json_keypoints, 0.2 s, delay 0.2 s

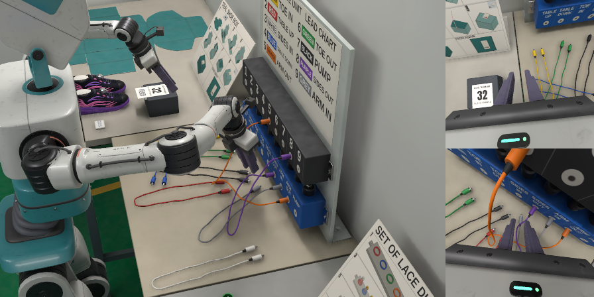R 604 -60 952, 32 15 -93, 41 -91 0, 22. L 464 361 1021, 50 -1 -86, -2 -100 0, 27. Base. Camera 144 -1413 2047, 22 78 -58, 96 -28 -2
{"right": {"points": [565.0, -78.2, 1064.6, 595.1, -41.1, 952.5, 612.6, -79.5, 952.4]}, "left": {"points": [403.7, 362.2, 1124.5, 463.5, 337.3, 1020.8, 464.3, 384.3, 1020.6]}, "base": [0.0, 0.0, 0.000]}

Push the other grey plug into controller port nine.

{"right": {"points": [570.9, -53.5, 1062.9, 602.7, -15.9, 951.5, 620.5, -54.2, 951.7]}, "left": {"points": [403.7, 362.3, 1124.7, 463.6, 337.3, 1021.0, 464.4, 384.3, 1020.8]}, "base": [0.1, 0.0, 0.000]}
